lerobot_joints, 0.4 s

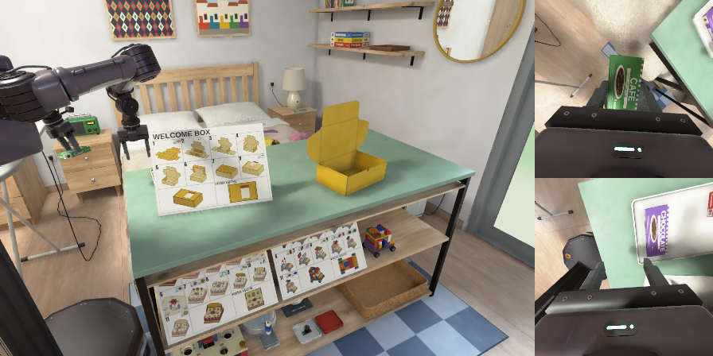R joints 101 24 -113 98 -68 7 118, 461 -64 132, 1 2 -100, 72 -70 0, 70. L joints 97 66 -106 134 -69 -12 156, 368 209 149, 20 -14 -97, 1 -99 15, 55. Torso joints 759. Base. Camera -354 -1065 613, 80 40 -45, 44 -90 -2
{"right_j1.pos": 100.8, "right_j2.pos": 23.6, "right_j3.pos": -113.4, "right_j4.pos": 97.7, "right_j5.pos": -68.1, "right_j6.pos": 7.5, "right_j7.pos": 117.8, "right_grip.pos": 63, "left_j1.pos": 96.6, "left_j2.pos": 66.4, "left_j3.pos": -106.0, "left_j4.pos": 133.8, "left_j5.pos": -69.5, "left_j6.pos": -12.2, "left_j7.pos": 156.2, "left_grip.pos": 50, "t1.pos": 758.8, "forward.pos": 0.0, "left.pos": 0.0, "turn_left.pos": 0.0}

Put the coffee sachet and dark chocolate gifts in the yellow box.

{"right_j1.pos": 99.3, "right_j2.pos": 19.6, "right_j3.pos": -119.4, "right_j4.pos": 78.8, "right_j5.pos": -65.1, "right_j6.pos": 14.1, "right_j7.pos": 99.4, "right_grip.pos": 63, "left_j1.pos": 96.7, "left_j2.pos": 66.6, "left_j3.pos": -105.9, "left_j4.pos": 134.0, "left_j5.pos": -69.6, "left_j6.pos": -12.1, "left_j7.pos": 156.2, "left_grip.pos": 42, "t1.pos": 758.1, "forward.pos": -0.1, "left.pos": -0.1, "turn_left.pos": 0.0}
